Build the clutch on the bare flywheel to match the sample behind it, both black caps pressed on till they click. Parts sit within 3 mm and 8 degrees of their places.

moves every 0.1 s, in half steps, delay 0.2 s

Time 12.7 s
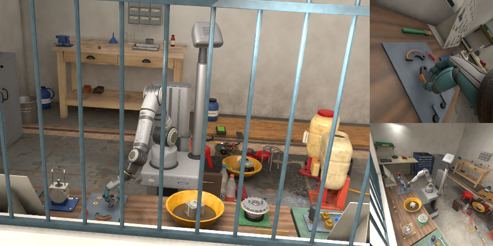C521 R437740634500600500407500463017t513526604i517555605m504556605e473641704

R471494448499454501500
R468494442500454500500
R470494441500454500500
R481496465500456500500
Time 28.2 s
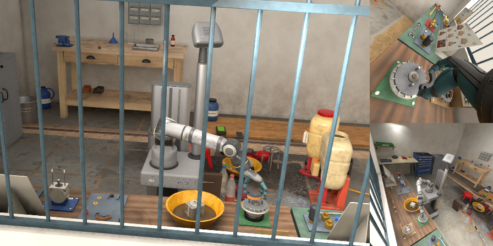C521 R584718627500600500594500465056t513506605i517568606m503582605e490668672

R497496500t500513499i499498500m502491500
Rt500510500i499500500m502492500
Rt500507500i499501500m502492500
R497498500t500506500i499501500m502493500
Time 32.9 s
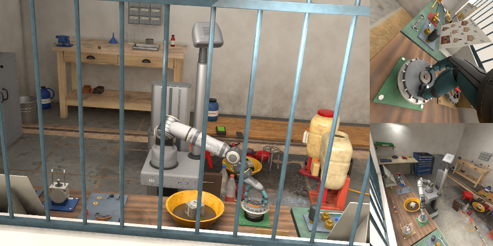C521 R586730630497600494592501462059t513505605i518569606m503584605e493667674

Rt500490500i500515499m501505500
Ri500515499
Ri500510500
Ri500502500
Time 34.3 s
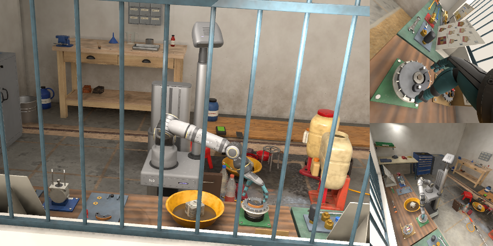C521 R584721628498600493591499458078t513494605i518584605m504585605e489663676

R428474444486542483500
R427486445486542483500
R427494448486542483500
R427498451488542484500
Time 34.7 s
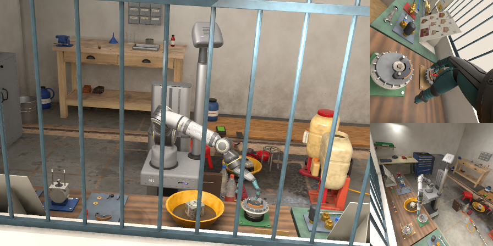C521 R573714617505599485578486438078t513494605i518584605m504585605e484654683

R430500454488542484500e518460546
R432500459489538485500e525466542
R438498465491534487500e527472538
R442498470492532488500e523478531
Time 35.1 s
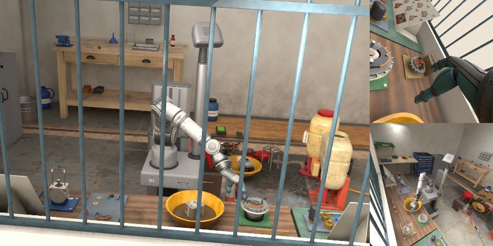C521 R562714609509597476560476424078t513494605i518584605m504585605e485649689

R440498471492534488500e511486520
R435498471492536486500
R428498469491540484500
R422498469492542483500
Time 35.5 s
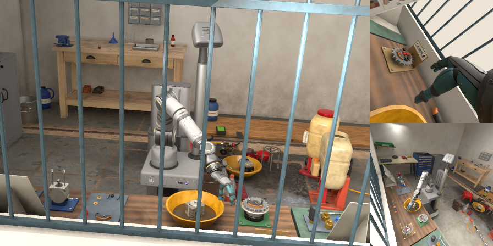C521 R550714602511594468539466414078t513494605i518584605m504585605e488644695

R419500472492544483500
R416500474494544484500
R416500477494544484500
R414500481496544484500
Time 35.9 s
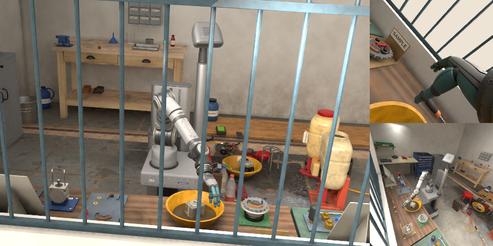C521 R538714597512592462516460410078t513494605i518584605m504585605e486644695

R414500484498546486500
R413500488499546484500
R411500490501546486500
R408500492501546486500
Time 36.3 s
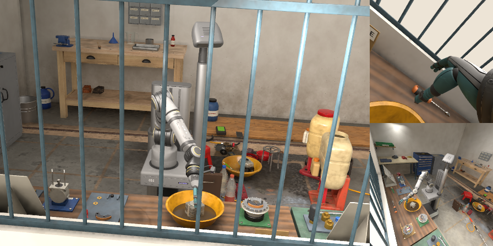C521 R521714593509589456484458411078t513494605i518584605m504585605e483644696

R410500497503546486500
R411498501505544487500
R409498505506544486500
R408498507508544488500
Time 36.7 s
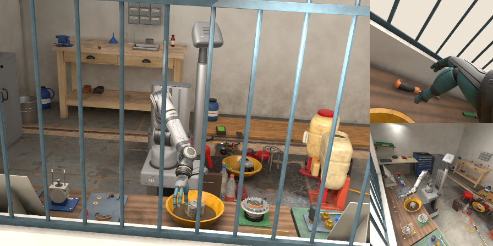C521 R505714592505589455456461419078t513494605i518584605m504585605e482644696

R409500511509546489500
R409500514510546488500
R409500516510544488500
R409498519512544489500
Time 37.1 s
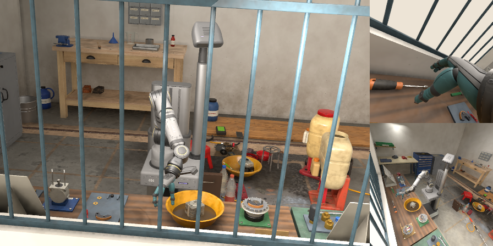C521 R489714593500591459433469433078t513494605i518584605m504585605e480643697

R409498522513544491500
R410500526515544489500
R408500531515544489500
R410498532515544489500
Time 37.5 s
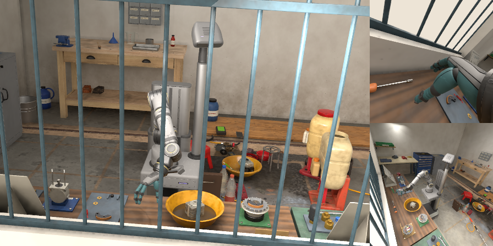C521 R473714597496594466415479452078t513494605i518584605m504585605e478644697

R410502535516544491500e473512492
R411506536517544489500
R411514536517544489500
R414520539517544489500
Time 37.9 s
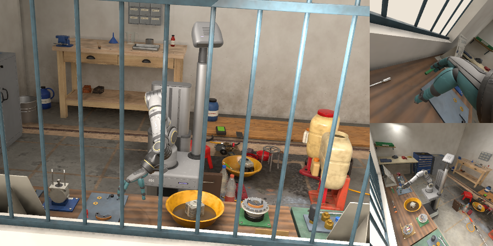C521 R459714602494597474405487472078t513494605i518584605m504585605e475644697

R416532539517542492500
R422540540519542491500
R426550538519542491500
R432564536517542489500
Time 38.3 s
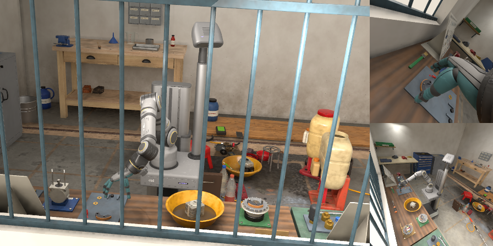C521 R442718610495599488400495500078t513494605i518584605m504585605e469649692

R444574530514536492500
R461578523510524496500
R477566513504512499500e478532479
R491546505
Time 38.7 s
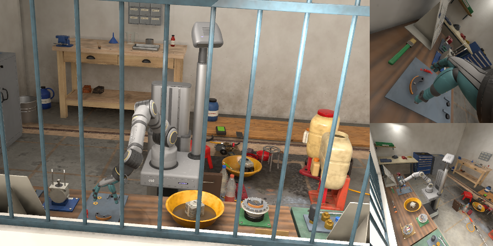C521 R431730616500600499403500524078t513494605i518584605m504585605e464657686

R496524501500502500500
R500510500
hold
hold
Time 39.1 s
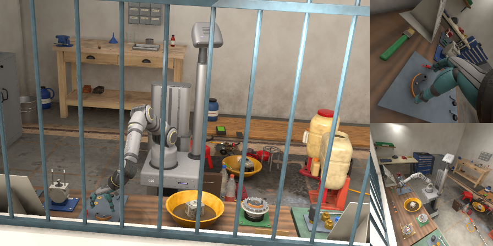C521 R429738618500600500404500527078t513494605i518584605m504585605e462659685

hold
hold
hold
hold
R500500500
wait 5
R500512500
R500524500
R500532500
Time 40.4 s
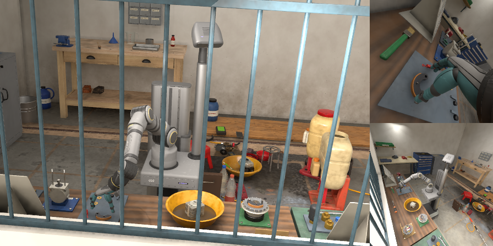C521 R429738618500600500404500528078t513494605i518584605m504585605e462660685

R500532500
R500528500
R500524500
hold
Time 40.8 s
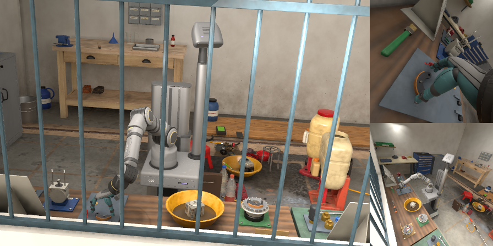C521 R429743618500600500404500527078t513494605i518584605m504585605e462662683

R500506500
hold
R500500500
hold
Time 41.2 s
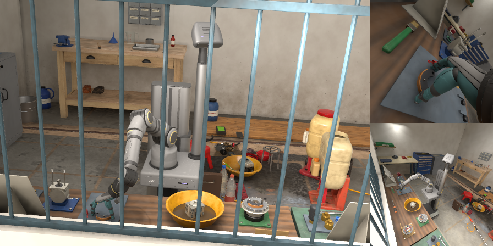C521 R429746618500600500404500528078t513494605i518584605m504585605e462663682

Rt500503500i500497500m500497500
Rt500508500i500491500m500492500
Rt500505500i500496500m499500500
Rt500505500i500497500m500499500
Rt500511501i500493501m500495500
Rt500517500i500489501m500492500
hold
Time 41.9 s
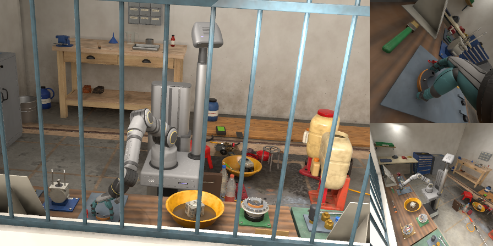C521 R429746618500600500404500527066t513501605i518578606m503581605e462663682

Ri499492500m501493500
Rt501514500
Rt501514499
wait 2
R500488500
R500476500
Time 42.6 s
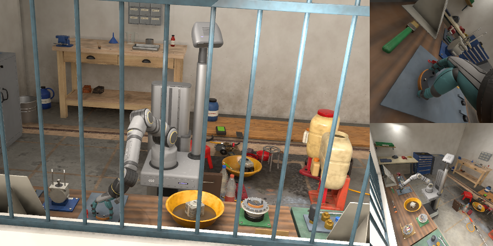C521 R429746618500600500404500527060t513504605i518574606m503579605e462663682

R504452499499496501500
R510434499496492501500
R524416494493480504500
R537412490488468508500
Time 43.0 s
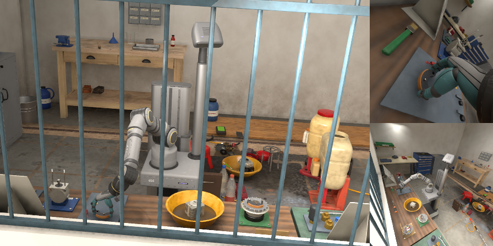C521 R430741617499600499404500526060t513504605i518574606m503579605e463659685

R550418486484460509500
R559428484484458509500e529446552
R566438483484458509500e529454549
R573448481484458509500e531462545
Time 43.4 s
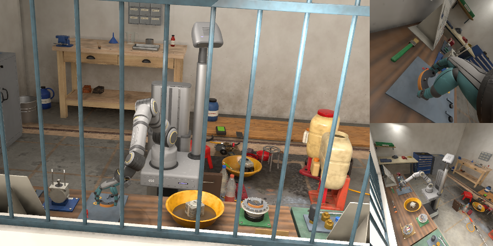C521 R435728616496600493401497511060t513504605i518574606m503579605e467651691

R579456482484458509500e534466542
R584464482485458511500
R587472482485456511500
R590482482486456508500
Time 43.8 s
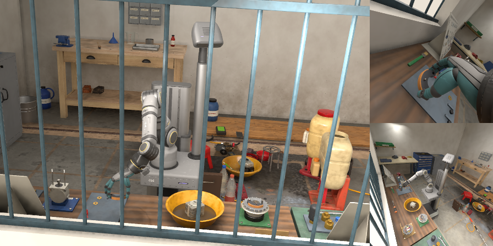C521 R449717612494598480402490482060t513504605i518574606m503579605e474642701

R591488484486456508500
R593494485487456509500
R592498488487456509500
R594500489488456508500
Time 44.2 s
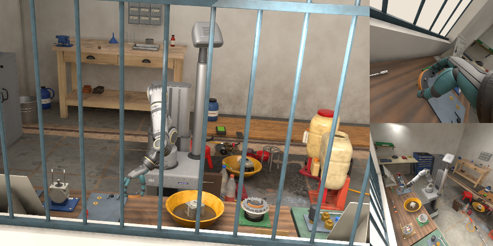C521 R465714609495595470411482458060t513504605i518574606m503579605e479639706

R594500492488456508500
R595500494491454508500
R594500495493454510500
R592500496493454510500
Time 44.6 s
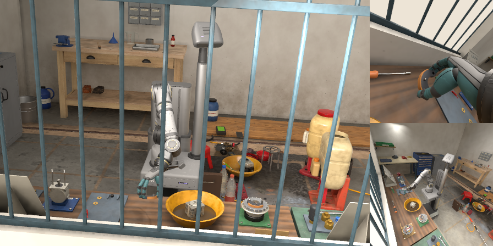C521 R482714607498593462427473438060t513504605i518574606m503579605e483638708

R595500499494454508500
R593500501495454510500
R593498503497454508500
R592498505498454510500
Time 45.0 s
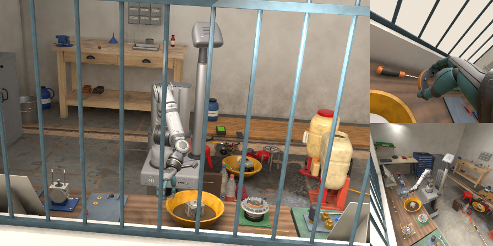C521 R499714606504591459449467421060t513504605i518574606m503579605e485638709

R593498509498454510500
R592500510501456510500
R590498512502456511500
R589498513502454511500e499504490
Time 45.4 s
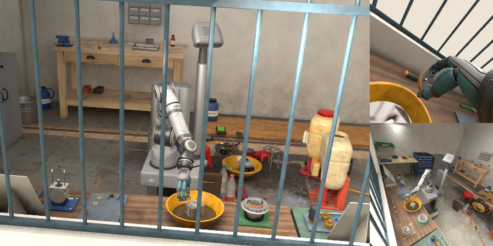C521 R516714607509591460475463411060t513504605i518574606m503579605e486638708

R589498516505454512500
R587498517505454512500
R587496520508456512500
R586498522508456512500
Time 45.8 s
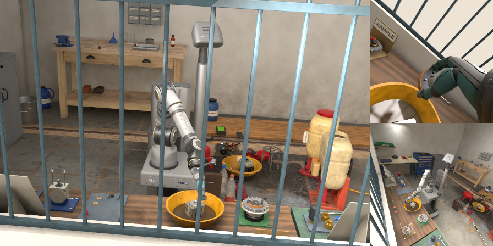C521 R532714610513593465503464407060t513504605i518574606m503579605e486638706

R581498523508458512500
R576498523508460512500
R570496522508462512500
R567496522510464510500
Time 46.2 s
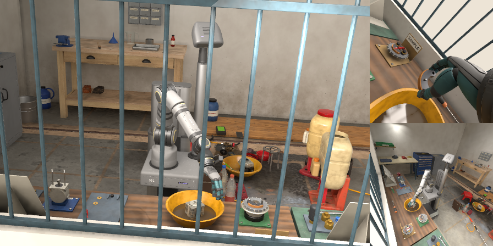C521 R548714615514595473530470409060t513504605i518574606m503579605e488640704

R568498524510462510500
R571498527511460512500
R575498531512458513500
R575496534512456513500
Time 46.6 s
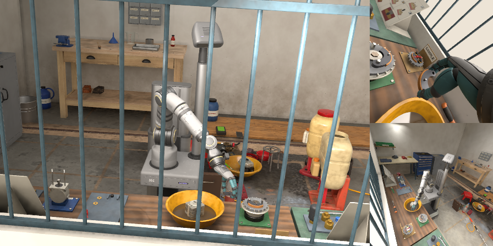C521 R560714619512598482551478417060t513504605i518574606m503579605e486643696

R576498538512456513500
R578500540512456513500
R581510543514458515500
R583520546514462512500e546560446
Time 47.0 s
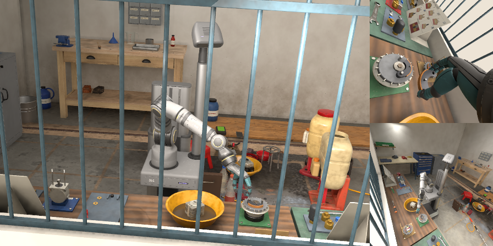C521 R574714626507599492573489432060t513504605i518574606m503579605e485652685

R571536541511472509500e545550461
R551546532505482506500e536538474
R528542518
R510528507500496500500i498492500m502493500
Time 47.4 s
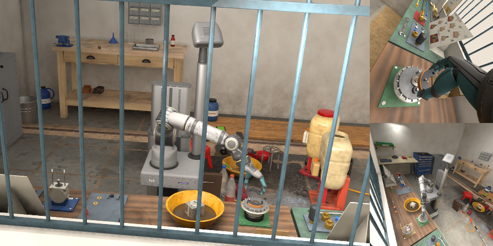C521 R586717633501600499585499448060t513504605i518574606m503579605e492660678

hold
R497504500
hold
hold
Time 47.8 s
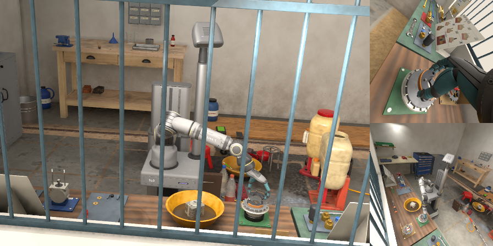C521 R590723635500600500587500451060t513504605i518574606m504579606e494663676

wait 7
R497496500
hold
hold
R497498500
hold
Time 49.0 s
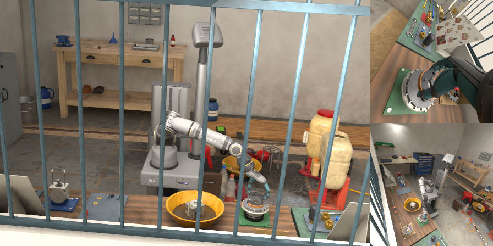C521 R590723635500600500587500451060t513504605i518574606m504579606e494663676

hold
R497500500
R497502500501502499500
R497506500503502497500
R497508500
R497510500
R497512500
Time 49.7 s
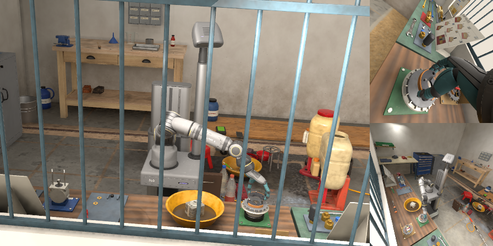C521 R590724635501600501587500450060t513504605i518574606m504579606e494663676

R497512500
R497512500
R497510500
R499510499
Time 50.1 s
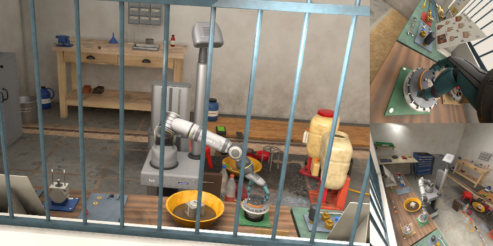C521 R590727635501600501587500450060t513504605i518574606m504579606e494663676

R499510499
R497510500
R497508500
Rt501515500i499493500m500493500
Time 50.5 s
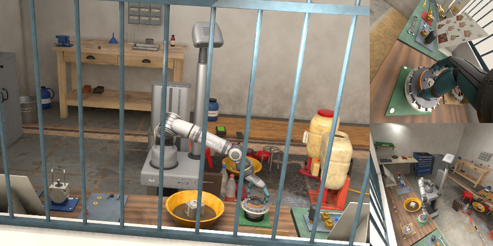C521 R590729635501600502587500450060t513504605i518574606m504579606e495664675

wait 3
Rt500507500i499496500m500496500
Rt499500500i500499500m501500500
Rt500499500i500501500m500501500
Rt500499500i500502500m500502500
